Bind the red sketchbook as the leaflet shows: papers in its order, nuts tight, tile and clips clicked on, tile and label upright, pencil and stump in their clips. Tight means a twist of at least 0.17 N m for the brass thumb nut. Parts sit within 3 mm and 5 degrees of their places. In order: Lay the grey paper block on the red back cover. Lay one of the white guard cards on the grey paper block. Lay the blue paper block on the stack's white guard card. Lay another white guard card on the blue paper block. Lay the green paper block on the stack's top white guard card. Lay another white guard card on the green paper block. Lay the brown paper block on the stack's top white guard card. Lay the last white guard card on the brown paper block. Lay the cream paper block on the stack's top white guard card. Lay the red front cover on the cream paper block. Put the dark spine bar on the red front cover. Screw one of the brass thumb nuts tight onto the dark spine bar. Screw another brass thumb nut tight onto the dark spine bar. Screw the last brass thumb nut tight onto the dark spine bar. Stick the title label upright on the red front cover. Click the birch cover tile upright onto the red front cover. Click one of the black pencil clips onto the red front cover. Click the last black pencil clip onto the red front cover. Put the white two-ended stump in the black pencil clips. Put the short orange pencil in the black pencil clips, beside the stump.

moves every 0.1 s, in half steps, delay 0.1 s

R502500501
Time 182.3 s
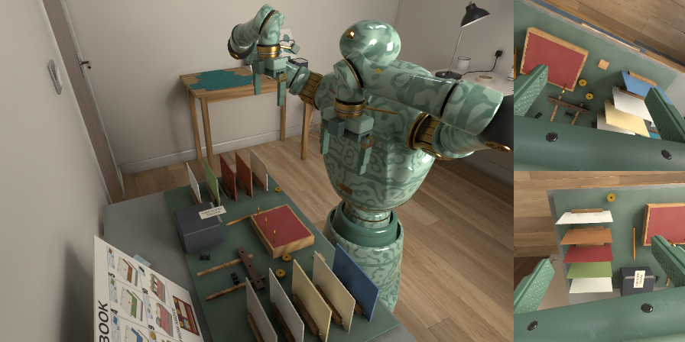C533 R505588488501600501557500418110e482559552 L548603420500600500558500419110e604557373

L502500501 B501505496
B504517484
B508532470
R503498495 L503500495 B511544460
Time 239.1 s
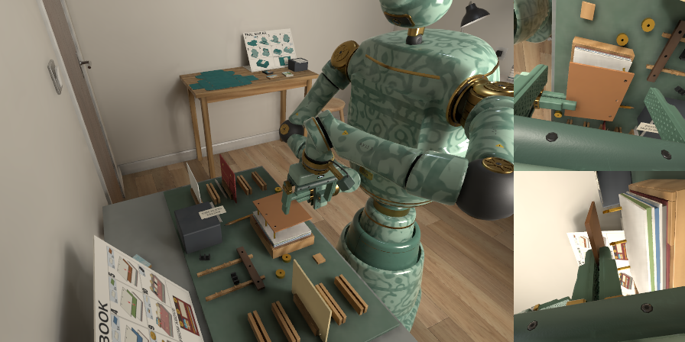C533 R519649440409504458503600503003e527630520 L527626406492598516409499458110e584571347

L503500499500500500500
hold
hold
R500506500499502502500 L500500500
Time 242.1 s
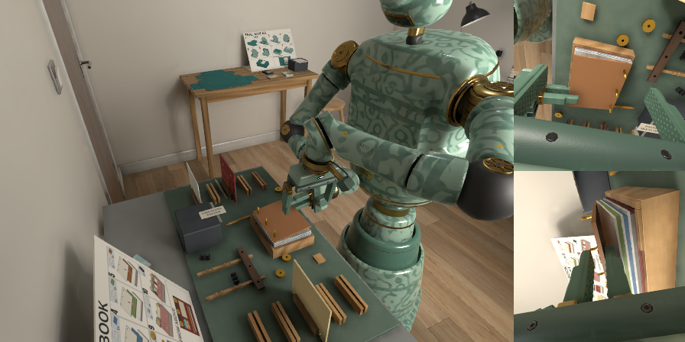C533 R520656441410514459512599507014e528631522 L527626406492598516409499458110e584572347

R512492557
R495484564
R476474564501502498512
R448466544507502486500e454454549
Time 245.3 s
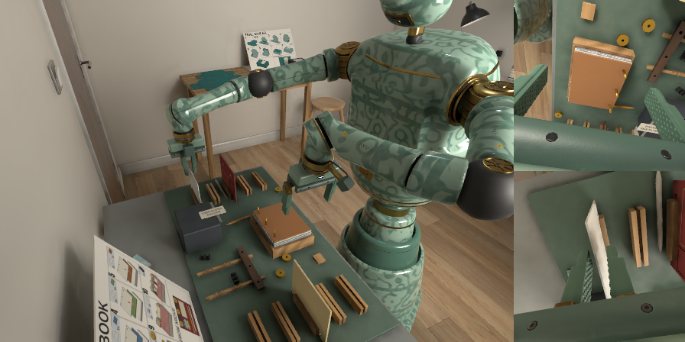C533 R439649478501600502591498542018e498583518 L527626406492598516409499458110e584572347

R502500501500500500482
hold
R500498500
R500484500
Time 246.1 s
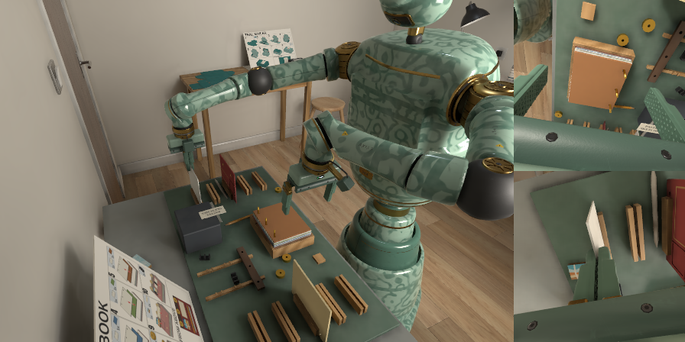C533 R440643478501600502591498542001e498581519 L527626406492598516409499458110e584572347

R531444510490500522500
R540446517488500525500e509480611
R558444504485500531500
R577442484483498536500
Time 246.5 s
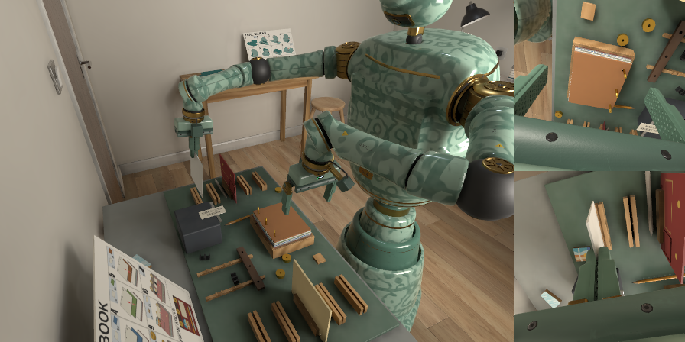C533 R445631478487599496590513542001e498576537 L527626406492598516409500458110e584572347

R590452461483498536500
R593470441483500532500
R592484429484500528500
R591488426487500527500
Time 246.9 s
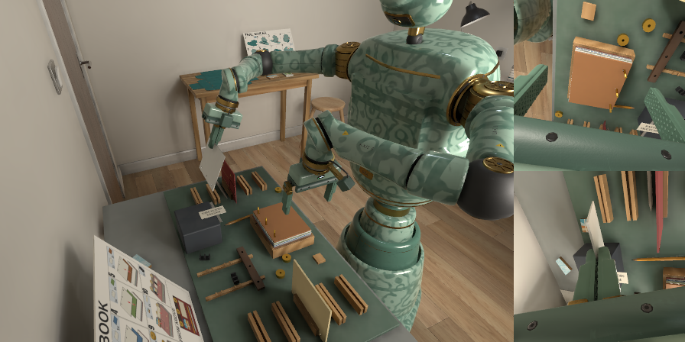C533 R463621471461591484582542539001e501575550 L527626406492598516409499458110e584572347

R592492429485498531500
R592500434483498534500
R589520441483500536500
R585540448481502540500
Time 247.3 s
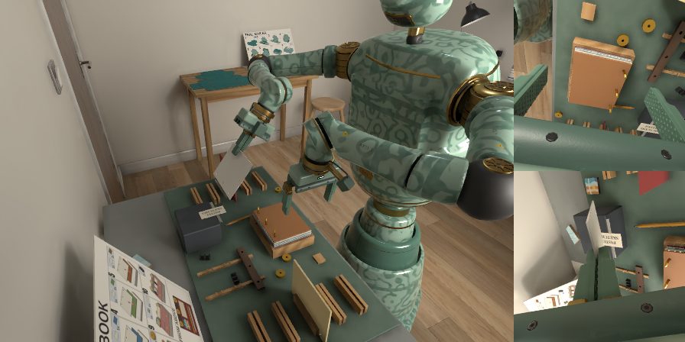C533 R482620455441576474569564534001e499578541 L527626406492598516409500458110e584572347

R579556461479500543500
R575566470478500545500
R571572477478500545500
R570572479480502546500e557608446
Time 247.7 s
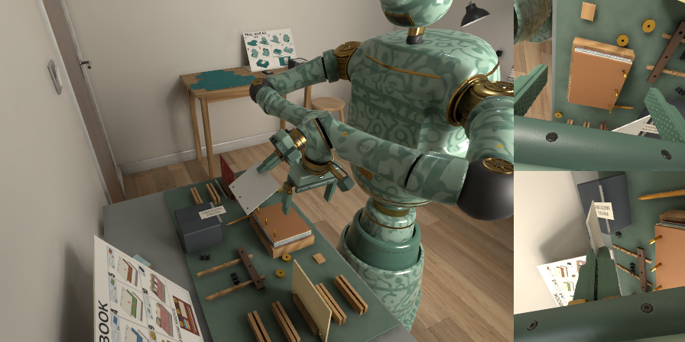C533 R502633445418545463540589520001e505603522 L527626406492598516409499458110e584572347

R570570480481502544500e563596448
R564564482483500540500
R551548487487498531500
R535532492492498521500e545544490
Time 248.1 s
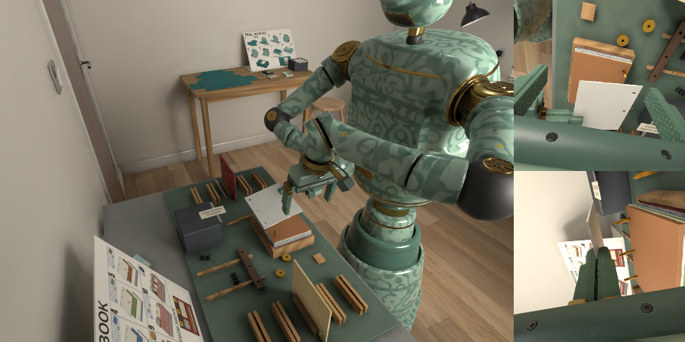C533 R515645441410514459512599507001e515618514 L527626406492598516409499458110e584572347

R518518495495500511500
R507506499
hold
hold
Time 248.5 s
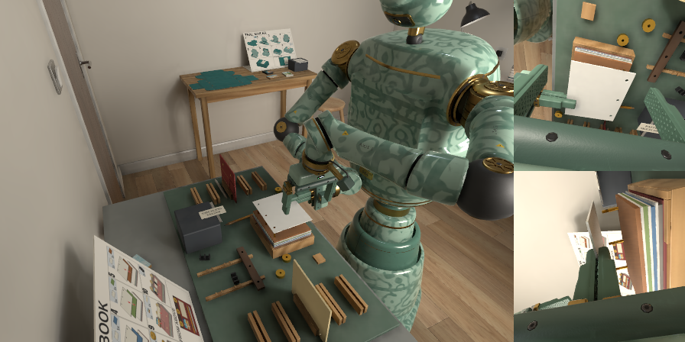C533 R520649440409503458502600503001e522624512 L527626406492598516409499458110e584572347

hold
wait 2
R497498501
hold
hold
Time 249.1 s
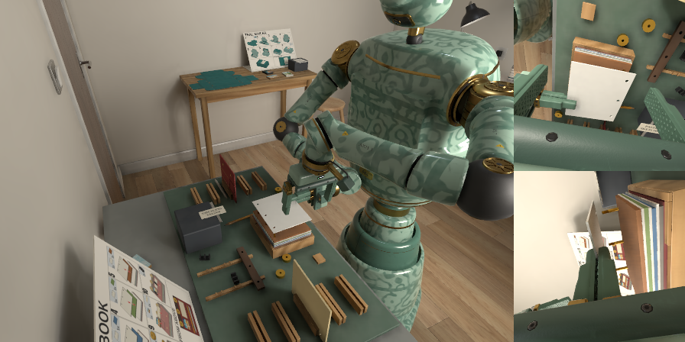C533 R519649440409503458502600503001e522624513 L527626406492598516409499458110e584572347

hold
R502506501500498500500 L502502483498500499460
R503512504 L501506461496500498460
R504510502 L500510436493500497460
R502508501 L501512416489500495460
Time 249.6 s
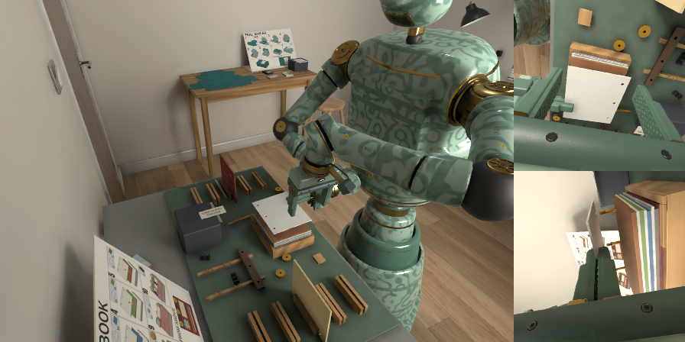C533 R519651440410503458502600503001e522624513 L527627400493599514409500458070e587572345

R500506500 L501514401487500494460
R499504502 L501516392487500494489
R502504501 L501518387487500494500
R503504499 L502520390488500497500
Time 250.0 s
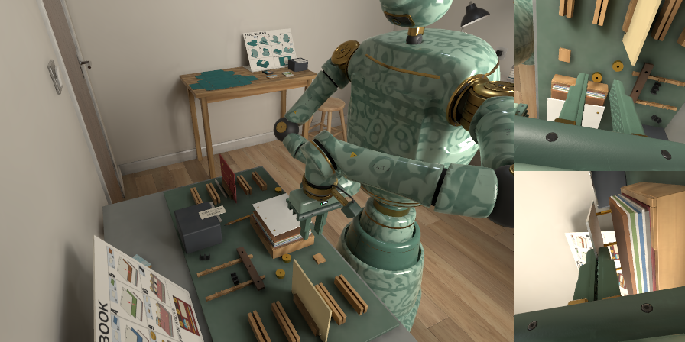C533 R519652440410503457502600503001e522625513 L527630378498600506409500458026e594572342

R503506499 L503528402490500497500
R500508500 L504532418
R499506502 L505530440
L503522461
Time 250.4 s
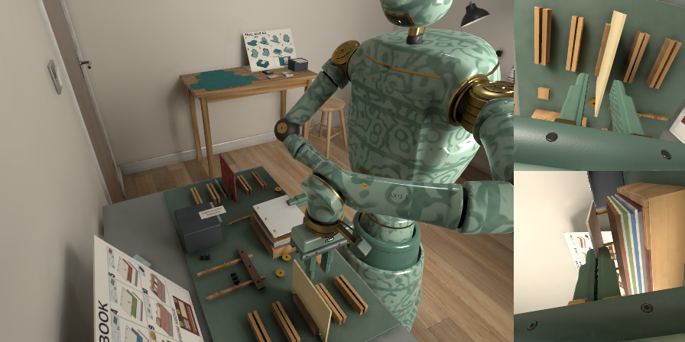C533 R520654440410503458502600503001e523625512 L527636359500600501409500458026e598575341

L502512481
hold
hold
hold
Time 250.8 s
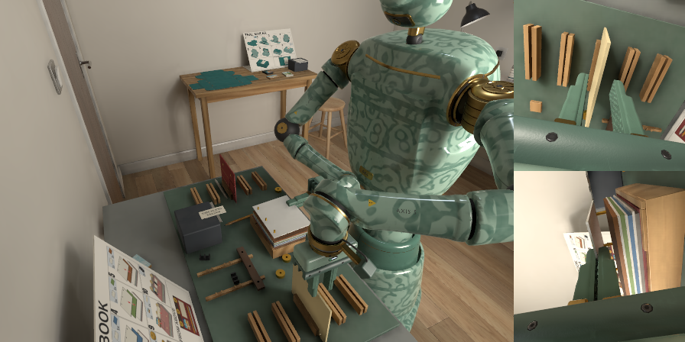C533 R520654440410503457502600503001e523625513 L528639354500600500409500458026e599577341

hold
hold
L501498503
hold
L501498503
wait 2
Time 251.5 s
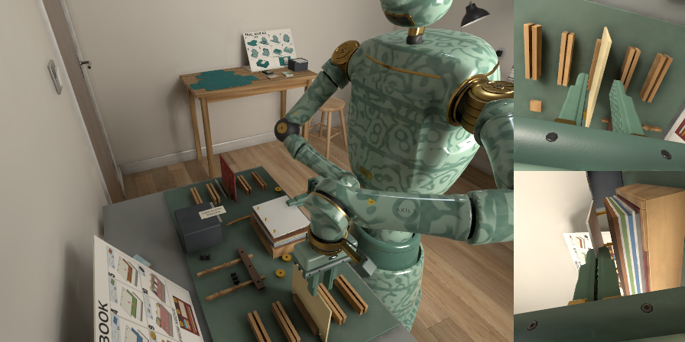C533 R520654440410503457502600503001e523625513 L528639354500600500409500458026e599576341

R500500500502500496500 L500518500
R500500500503500493500 L500536500
R500502500504500491500 L500542500
R500502500504500491500 L500538500500500500492
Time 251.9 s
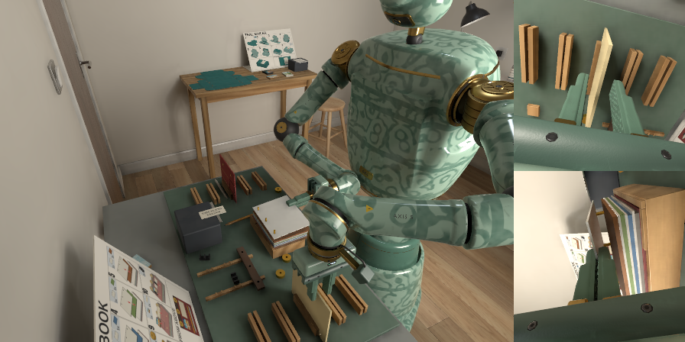C533 R519654440410507458506600505001e522625513 L528644354500600500409500458026e599578341

R502500501504500491500 L500524500
R500500500502500492513 L502508501500500500479
hold
R502500501501500498500
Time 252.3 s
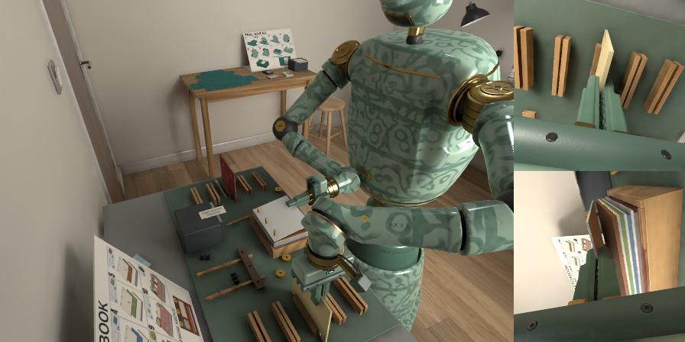C533 R519655440410514458512599507014e521624513 L528649354500600500409500458003e598581342

hold
R504498502 L500496500
R510496512 L500482500
R518496527 L501466503
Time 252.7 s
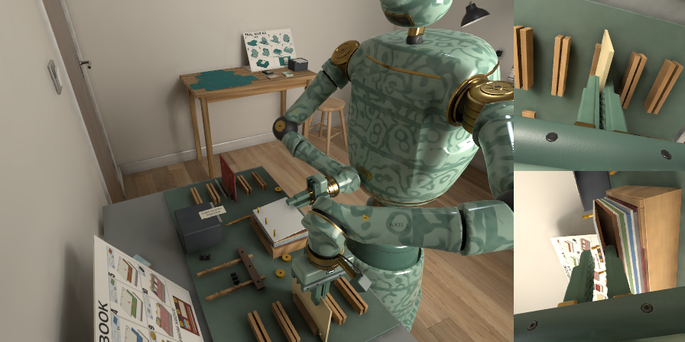C533 R520655441410515458513599508014e521624514 L528647354500600500409500458003e598581341

R518494544 L497450510
R511492559 L493442523499500502500
R495484566 L492454549492500516500
R476476564501500498526 L491472573484500532500
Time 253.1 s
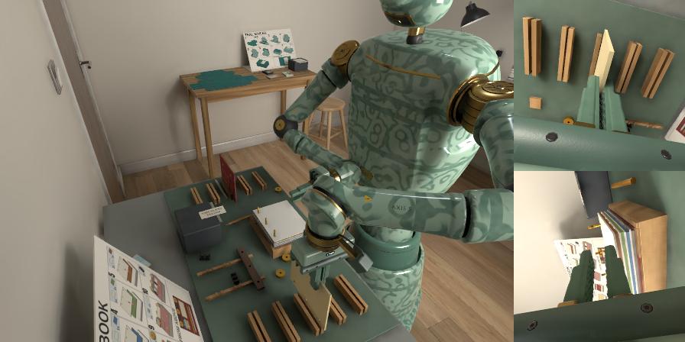C533 R522653452411515458513599508014e521625525 L526637359495600498409494458003e599576341

R453468537508502484500 L492478590480500541500
R433466510516502468500 L491478596481500544500
R423464498521500457500 L488478599481500544500
R426462497522500451540e435392524 L485478599481500544500
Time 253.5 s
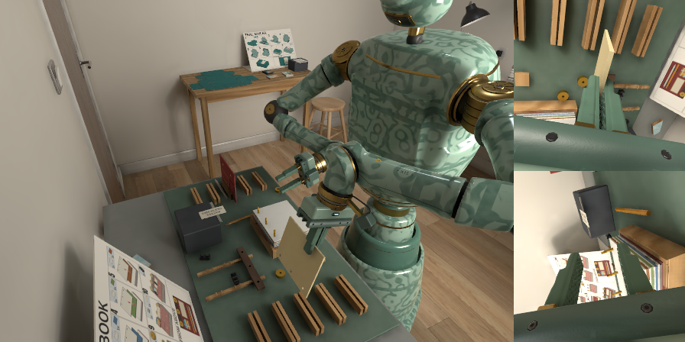C533 R511647457414533461530594516040e513616532 L524633377467593484415464461003e600577340

R441462498520498450540e447392523 L484478601480502546500
R454464498519498451540e460400523 L484486597480502546500
R474468499517498451500 L489504586480500546500
R490470497516496448500 L495522575480500546500e440568560
